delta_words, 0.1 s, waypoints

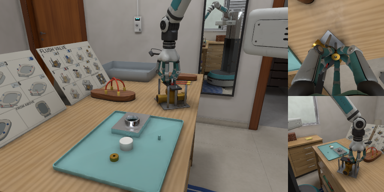R 117 262 950, 0 100 0, 100 0 6, 26, tips 0 -21 146, 19 -7 146, 15 14 146, -10 20 146, -21 -5 146. Base. Camera 372, 0 35 94, 100 1 0

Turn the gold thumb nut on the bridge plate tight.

R left 2 up 23 near 6 tipaway 0 open 1t500500500i501500500m499502500r499499500l500499500 B500500500
